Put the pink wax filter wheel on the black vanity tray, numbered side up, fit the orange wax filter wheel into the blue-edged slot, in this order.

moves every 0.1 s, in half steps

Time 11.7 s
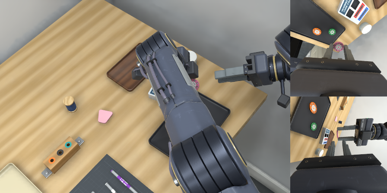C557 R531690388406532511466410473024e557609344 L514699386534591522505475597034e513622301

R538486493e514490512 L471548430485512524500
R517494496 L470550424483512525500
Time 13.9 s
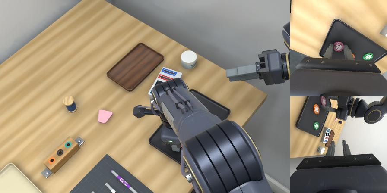C557 R536689387406532511467410473024e559608345 L502727360504600499525500597034e517620301

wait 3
L500498497500500500517
hold
hold
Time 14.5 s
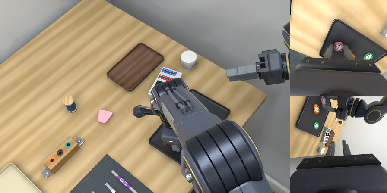C557 R536689387406532511467410473024e559608345 L502726360504600499525500597034e517620301

hold
hold
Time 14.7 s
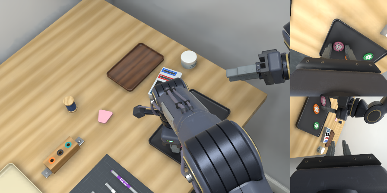C557 R536689387406532511467410473024e559608345 L502726360504600499525500597050e517620301

hold
hold
L503484500
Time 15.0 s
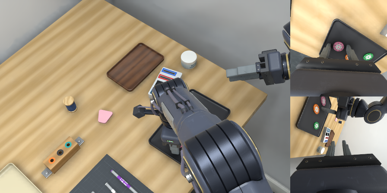C557 R536689387406532511467410473024e559608345 L502726360504600499525500597051e517620301

L509464502
L531466519
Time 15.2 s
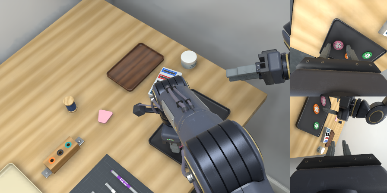C557 R536689387406532511467410473024e559608345 L503723361504600499525500597051e518618300

L558486537500502500500
L566502543
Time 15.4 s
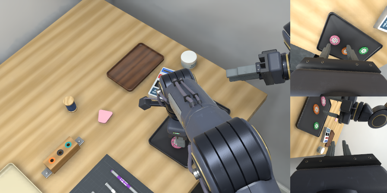C557 R536689387406532511467410473024e559608345 L508722364504600499525500597051e521618302

L551504533502502501500
L530502518
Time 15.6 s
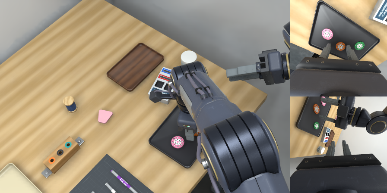C557 R536689387406532511467410473024e559608345 L513722368504600498526500597051e524620305

hold
L501498498
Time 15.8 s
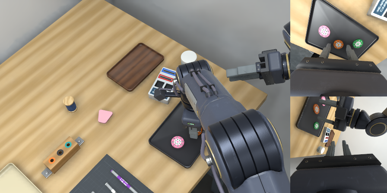C557 R536689387406532511467410473024e559608345 L515722369504600499526500597051e525620305

hold
hold
L500506497
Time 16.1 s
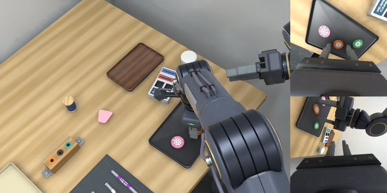C557 R536689387406532511467410473024e559608345 L515722369504600499526500597051e525620305

L500516497
L501522496
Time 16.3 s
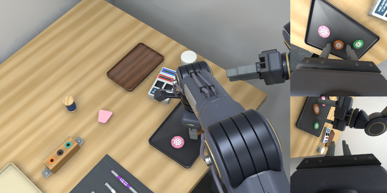C557 R536689387406532511467410473024e559608345 L515723369504600499526500597051e525621306

L500518497
L500510497
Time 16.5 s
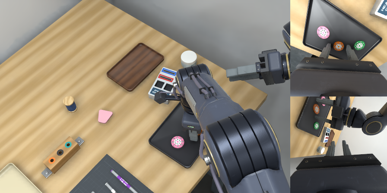C557 R536689387406532511467410473024e559608345 L515726369504600499526500597051e525622307

L500504497
hold
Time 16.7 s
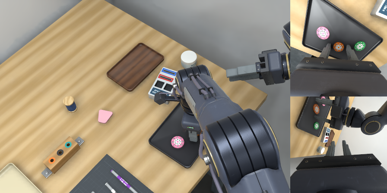C557 R536689387406532511467410473024e559608345 L515727369504600499526500597051e524622307

L501498498500500500460
L501498498500500500460
L501498498500500500460
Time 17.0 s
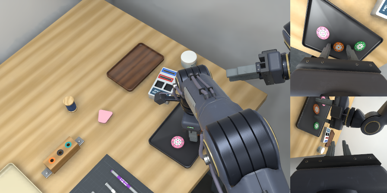C557 R536689387406532511467410473024e559608345 L515727369504600499526500597051e524622307

hold
hold
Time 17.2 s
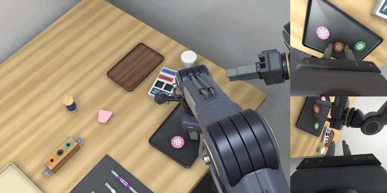C557 R536689387406532511467410473024e559608345 L515727369504600499526500597035e524622307

L500498497500500500461
hold
hold
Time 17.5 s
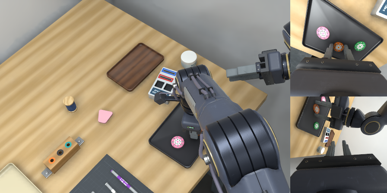C557 R536689387406532511467410473024e559608345 L515727369504600499526500597034e524622307

hold
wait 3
L501476498501500498500
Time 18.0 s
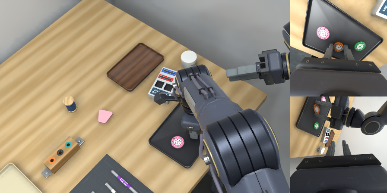C557 R536689387406532511467410473024e559608345 L515726369504600499526500597034e524622307

L502452504503498497500
L502432520508494488500
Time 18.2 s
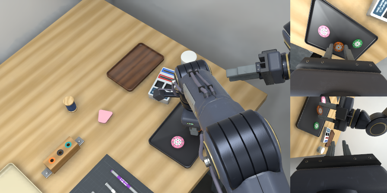C557 R536689387406532511467410473024e559608345 L515720370506600500525498597034e524620305

R500498497 L500428540514490478500
R487502500 L498428554519486472500
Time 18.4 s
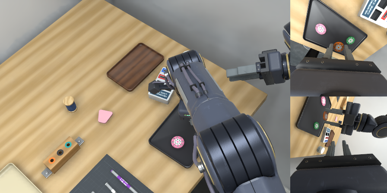C557 R536689387406532511467410473024e559608345 L515713375515599506520491597034e522619303

R473508501 L500432558520484470500
R459512502 L501436557520484467500
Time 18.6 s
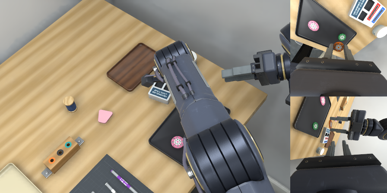C557 R532690388406532511467410473024e558609345 L515706381525596514513482597034e518620302

R452514504 L501438554519484469500
R456514502 L500450543515488476500
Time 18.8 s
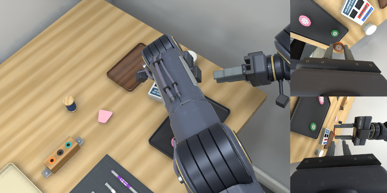C557 R528691388406532511467410473024e556610344 L515701386532593520507476597034e514622301

R469510500 L501462530512492484500
R486504498 L501480514508496491500
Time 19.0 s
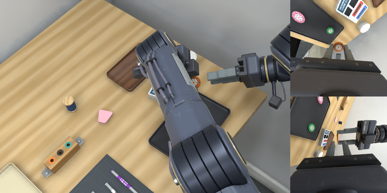C557 R524693389406532511467410473024e555611343 L515697390538589526502472596034e513623301

hold
L501498498
